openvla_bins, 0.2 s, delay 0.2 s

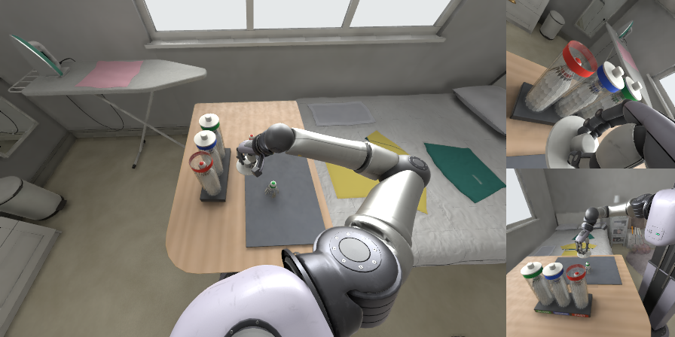R -22 -19 581, 0 55 84, -78 -52 34, 19, tips 13 21 105, 20 52 106, 5 53 105, -8 35 52. Base. Head -21 57. Camera 734, 0 -54 -84

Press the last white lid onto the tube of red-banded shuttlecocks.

94 124 118 127 132 135 14 128 128 128 128 128 128 128 128 128 128 128 128 128 128 128 128 128
